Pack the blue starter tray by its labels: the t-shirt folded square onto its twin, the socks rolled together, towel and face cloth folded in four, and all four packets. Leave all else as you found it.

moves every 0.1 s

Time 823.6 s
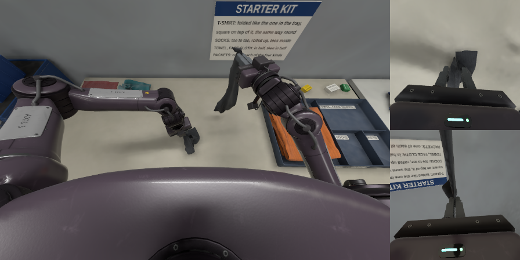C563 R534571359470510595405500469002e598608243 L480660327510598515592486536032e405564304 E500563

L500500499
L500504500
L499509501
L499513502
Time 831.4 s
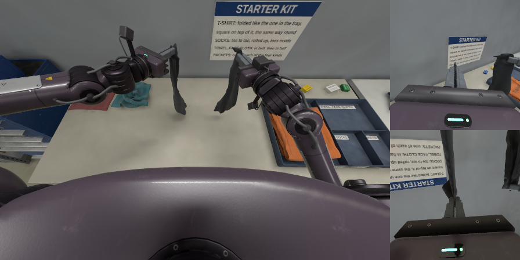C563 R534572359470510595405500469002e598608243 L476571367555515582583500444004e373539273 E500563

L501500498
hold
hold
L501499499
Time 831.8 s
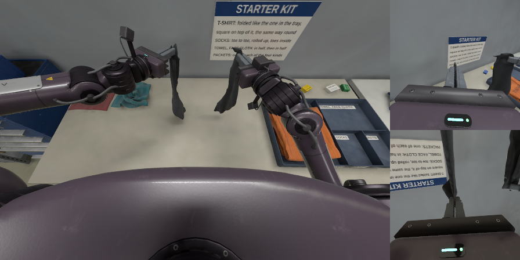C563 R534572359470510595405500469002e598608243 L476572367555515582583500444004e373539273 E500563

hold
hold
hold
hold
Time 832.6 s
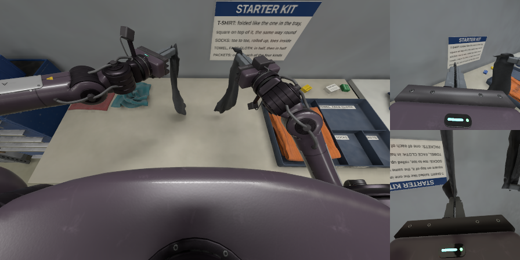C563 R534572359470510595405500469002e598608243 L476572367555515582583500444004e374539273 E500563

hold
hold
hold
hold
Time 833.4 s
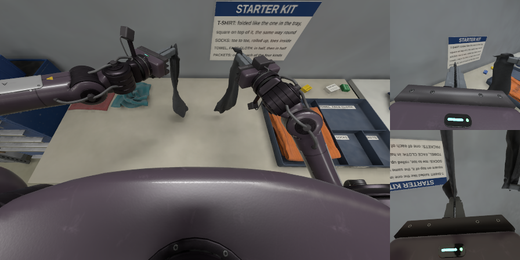C563 R534572359470510595405500469002e598608243 L476572367555515582583500444004e374539273 E500563

hold
hold
hold
hold
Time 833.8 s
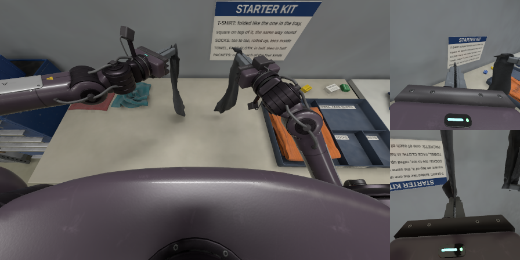C563 R534572359470510595405500469002e598608243 L476572367555515582583500444004e374539273 E500563

hold
hold
hold
hold
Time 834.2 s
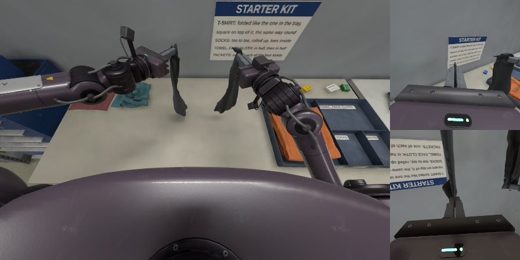C563 R534572359470510595405500469002e598608243 L476572367555515582583500444004e374539273 E500563

hold
hold
hold
hold
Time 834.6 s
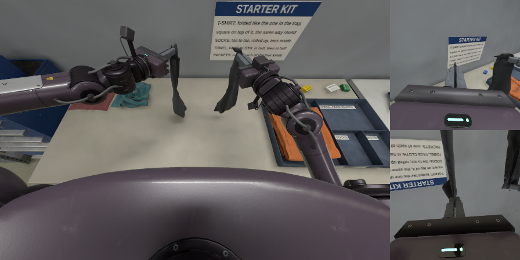C563 R534572359470510595405500469002e598608243 L476572367555515582583500444004e374539273 E500563

hold
hold
hold
hold
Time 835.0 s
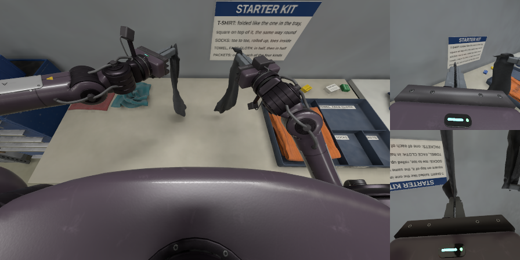C563 R534572359470510595405500469002e598608243 L476572367555515582583500444004e374539273 E500563

hold
hold
hold
hold
hold
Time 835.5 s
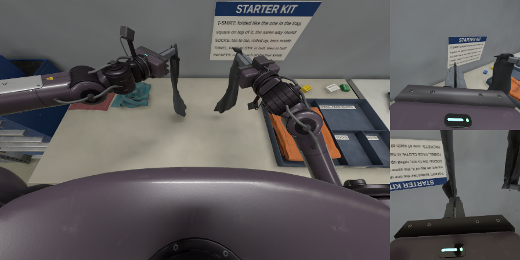C563 R534572359470510595405500469002e598608243 L476572367555515582583500444004e374539273 E500563

hold
hold
hold
hold
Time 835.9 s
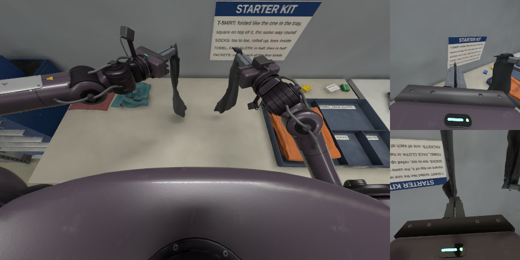C563 R534572359470510595405500469002e598608243 L476572367555515582583500444004e374539273 E500563

hold
hold
hold
hold
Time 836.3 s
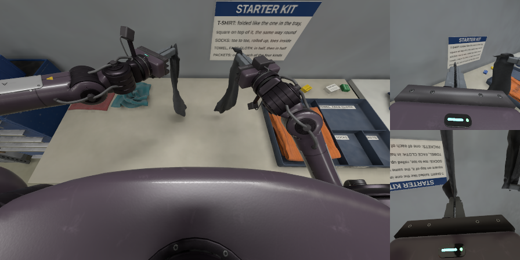C563 R534572359470510595405500469002e598608243 L476572367555515582583500444004e374539273 E500563

hold
hold
hold
hold
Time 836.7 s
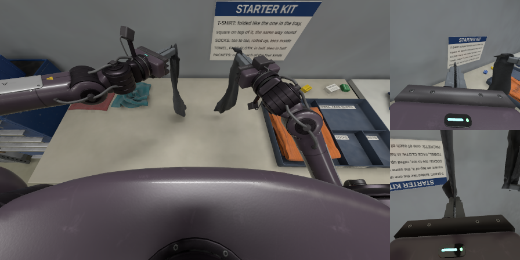C563 R534572359470510595405500469002e598608243 L476572367555515582583500444004e374539273 E500563

hold
hold
hold
hold
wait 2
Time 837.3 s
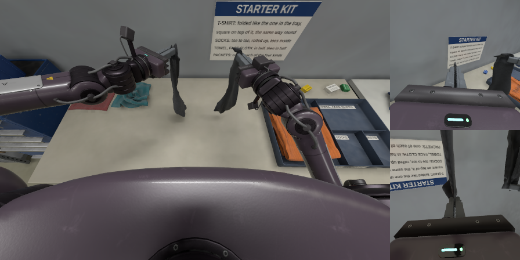C563 R534572359470510595405500469002e598608243 L476572367555515582583500444004e374539273 E500563

hold
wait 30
R494499504500497500500 L496499498
R486499510500493500500 L490499498500501500500
R477499516501488500500 L484500498500502500500
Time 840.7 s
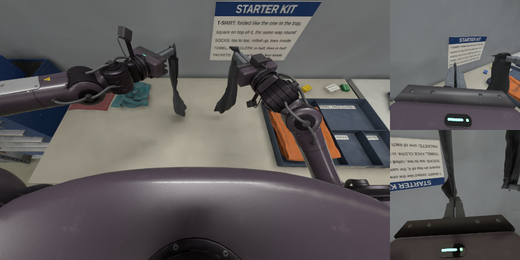C563 R532571361467510594406500466002e598608247 L475571367555515582583500444004e372540271 E500563

R472500519500484500500 L480500497500503500500
R471500520500483500500 L479499496500503500500
R472499520500483500500 L479499496501503500500
R474499518500483500500 L479499495501503500500
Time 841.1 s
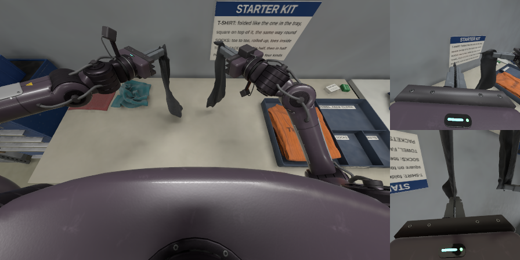C563 R519572371444510582417500444002e596606262 L465572366559515579580500440004e369543261 E500563

R475499517500483500500 L479499495500503500500
R476499517500483500500 L479499495500503500500
R477500516500484500500 L479499494500503500500
R478502516500484500500 L479499493500505500500
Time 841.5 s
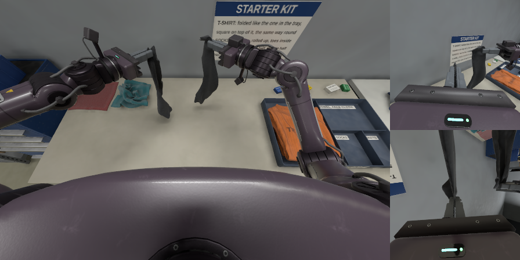C563 R508572379425510565434500425002e592602276 L455572364562515577578500437004e366546251 E500563

R478505516500483500500 L478499493500507500500
R478512516500483500500 L476499492500508500500
R478520515500484500500 L476499490500508500500
R481525513500484500500 L478499490500508500500
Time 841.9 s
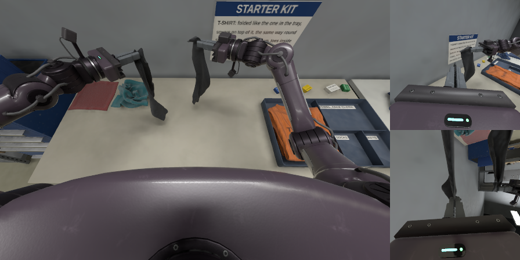C563 R497577387411510544455500410002e585595289 L445572361570515570570500429004e365550242 E500563

R485526510501484499500 L481499490500508500500
R492525504503487499500 L488499492500507500500
R499523497505490498500 L493499493500505500500
R502522488507492497500 L497499494
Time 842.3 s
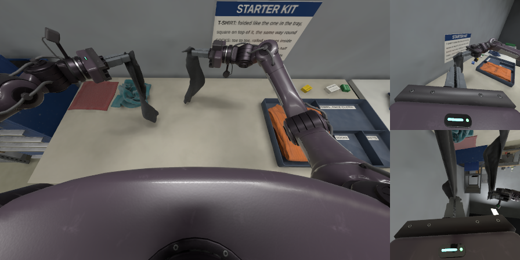C563 R493589389404510526475504403002e580588298 L439572358577515562563500422004e366551238 E500563

R503521480509494496500 L498499494
R503523472510495496500 L498499494
R502522468511496496500 L498498495
R501522467511495496500 L499499496
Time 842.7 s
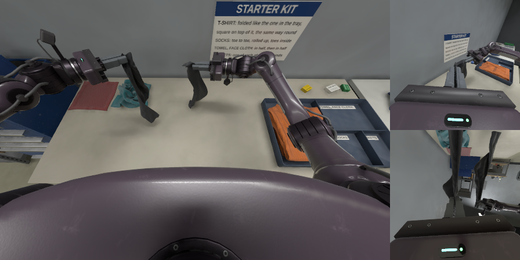C563 R493598379403513520483520404002e585592292 L437572356577515562563500422004e366552236 E500563

R502521467510495496500 L500499497
R502522469510496496500
R502520473510497497500 L501499498
R502511483506498498500
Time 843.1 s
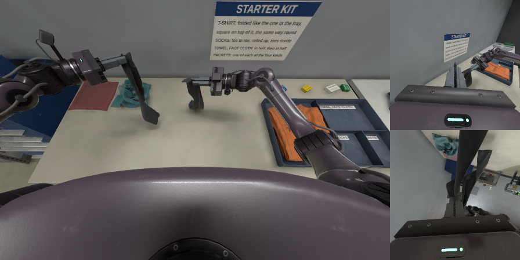C563 R494608366403515516490536407002e591597284 L437572355577515562563500422004e366552236 E500563

hold
R501500499
hold
hold
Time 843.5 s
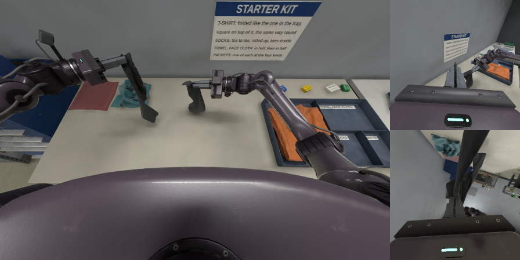C563 R494609365403516516491537407002e591597283 L437572356577515562563500422004e366552236 E500563

hold
R502498499 L502498498
hold
hold
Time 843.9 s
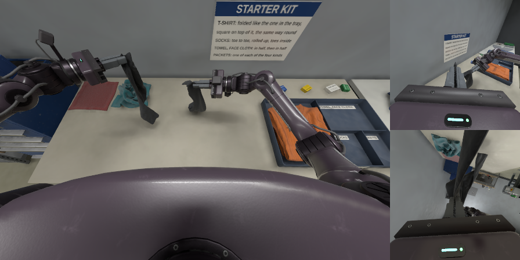C563 R494609365403516516491537407002e591597283 L437572355577515562563500422004e366552236 E500563

hold
R501508488505500498500
R502517477510499497500
R503521472511499496500 L502498497
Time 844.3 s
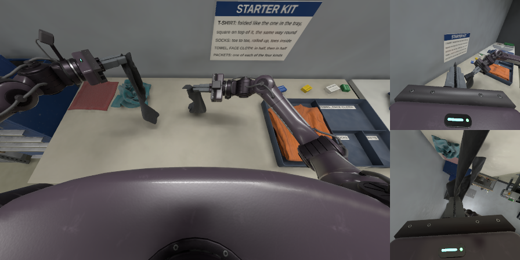C563 R494612361403517516492542409002e594598279 L437572355577515562563500422004e366552235 E500563

R502521472510499496500
R501521473510499496500
R501521474510498496500
R502520474511498496500
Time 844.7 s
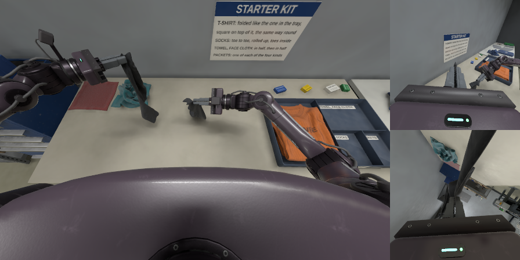C563 R494622349404521518498557418002e599600270 L437571355577515562563500422004e366552236 E500563

R502520474511499496500
R502521473510499496500
R502521473510499496500
R502521474511499495500
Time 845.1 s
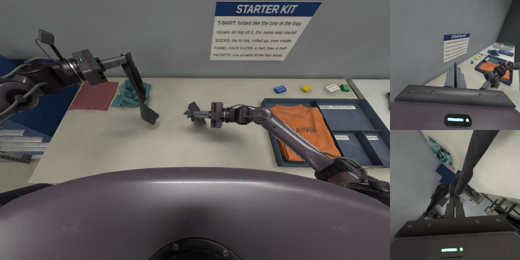C563 R495630339405524519502568427002e603600261 L437571355577515562563500422004e366552236 E500563

R502521475510499495500
R501521475509499495500
R501522475510500495500
R501522474510500495500 L501499499
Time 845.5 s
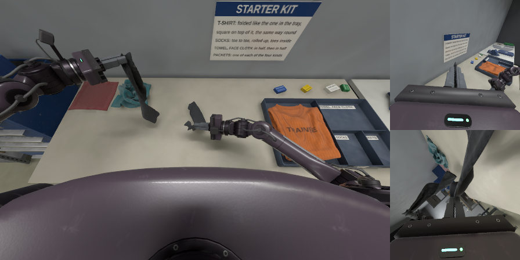C563 R495641327407528523509579440002e606600254 L437571356577515562563500422004e366552236 E500563

R502522474510500494500
R502521475510499494500
R502522475509499495500
R502521475509499495500
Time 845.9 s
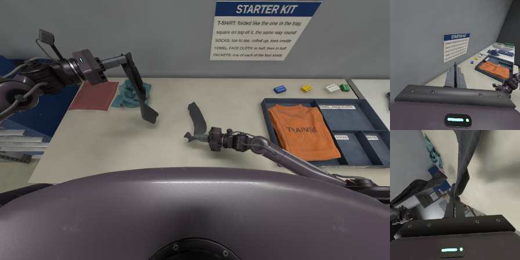C563 R496651316409532526517586452002e608599248 L437571356577515562563500422004e366552236 E500563

R501520474510500494500
R501520474510500495500
R502520473509499496500
R502519473508499495500
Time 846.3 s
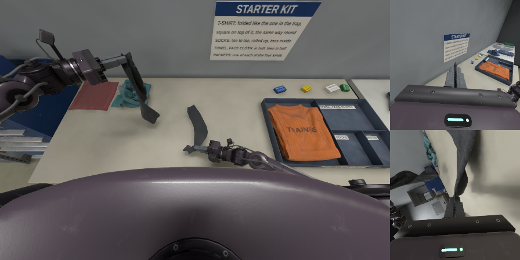C563 R496660305411535530524591465002e609598241 L437571356577515562563500422004e366552237 E500563

R502518474508499495500
R501515478507499497500
R501510485505499498500
R501504491
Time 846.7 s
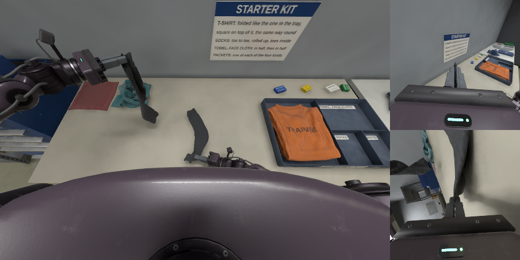C563 R497667296413537533529592475002e609598237 L437571356577515562563500422004e366552237 E500563

R501501497
hold
hold
hold
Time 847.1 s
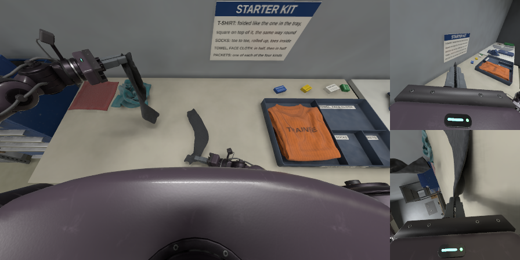C563 R497667296413537533530592475002e609598237 L437571356577515562563500422004e366552237 E500563

hold
hold
hold
R500500500
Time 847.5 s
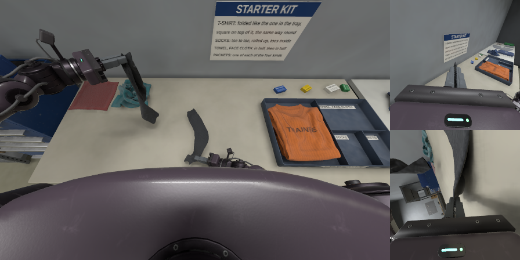C563 R497667296413537533530592475002e609598237 L437571356577515562563500422004e366552237 E500563

hold
hold
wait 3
R503493503498501501500 L501499499500501500500
R507486507494502503500 L502499499500503500500
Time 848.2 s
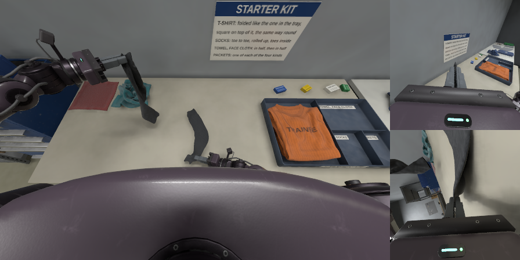C563 R497666297413537533529592473002e609598237 L437571356577515562562500422004e366552237 E500563

R510478512491503506500 L503499499500505500500
R513472516488505508500 L503499499500506500500
R514470518487505509500 L502499499500506500500
R514470517487505509500 L503499498500506500500
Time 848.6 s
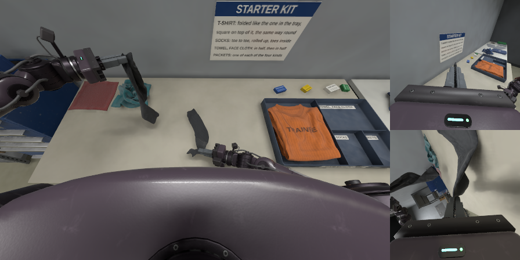C563 R502656303411533532517588456002e614593238 L437571356582515555556499417004e365551240 E500563

R515469517487505509500 L503499498500506501500
R515469517487505508500 L503499498500506501500
R515469517488504508500 L503499499500506501500
R516469516488504508500 L503499499500506501500
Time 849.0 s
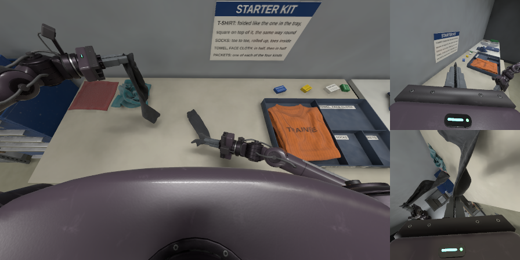C563 R508642311410529532503579439002e618586240 L438571356587516548548500412004e365549244 E500563

R516468516488505508500 L502499500500505501500
R516468516488505508500 L503499500500505501500
R517468516488505508500 L503499499499505501500
R517468516488505508500 L503499499499505501500
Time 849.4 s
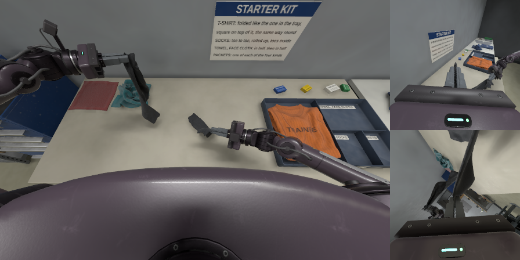C563 R514630318409525534492568427002e622577241 L439571356589517541542500409004e366548248 E500563

R517468516488505507500 L503499500500505501500
R517468516488505507500 L503499500500505501500
R517469516488505508500 L502499500500505501500
R517468516488505508500 L502500500500505501500
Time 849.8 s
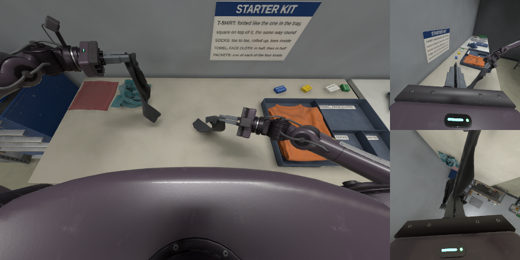C563 R521616325409522536479552417002e625568242 L440571357592519535535500406004e366546252 E500563

R517468516489505508500 L503500500500505501500
R517468516491506508500 L503499500500505501500
R517468516492506507500 L502499499500505500500
R517468515492506507500 L502499499500505500500
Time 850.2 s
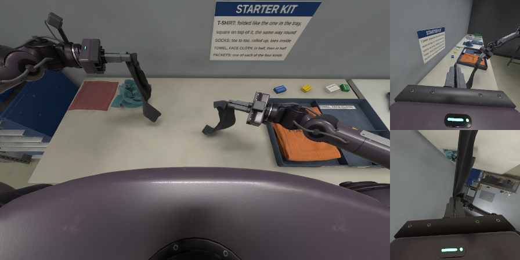C563 R528602333410518541467535412002e628554244 L441571357594520527528500404004e367545256 E500563

R517467515492506508500 L502499500500505500500
R516467515492506508500 L502499500500505500500
R517467516492506508500 L503499499500505500500
R517467516492506507500 L503499499500504500500
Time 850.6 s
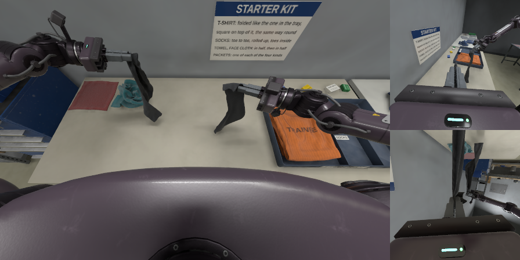C563 R537587342413513547455518412002e627536248 L442571358596520519520500402004e368543260 E500563

R517467515492506507500 L503499499500504500500
R517468514492506507500 L502499499500505500500
R514474512493505506500 L502499500500504500500
R509482509495503505500 L501499500500502500500
